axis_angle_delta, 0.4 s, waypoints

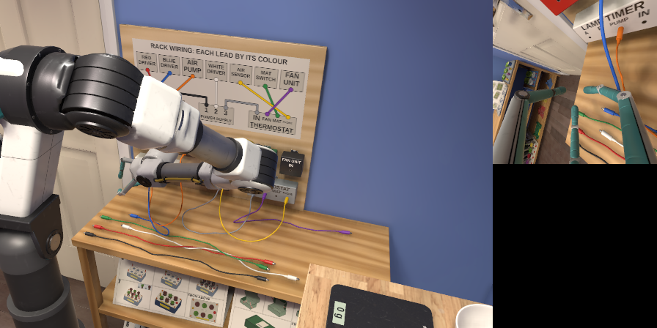R 554 62 870, 39 64 -67, -34 -58 -75, 41, tips 0 -27 199, 24 13 200, -23 14 200. Base. Camera -521 -507 1629, 86 12 -50, 17 -99 4

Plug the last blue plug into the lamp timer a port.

position: -0.6 -1.3 -2.6; rotation: -0.04 0.26 0.96 2.3; thumb: 0.0 0.0 0.0; index: 0.1 0.0 0.0; middle: -0.1 0.0 0.0
base: 0.0 0.0 0.0
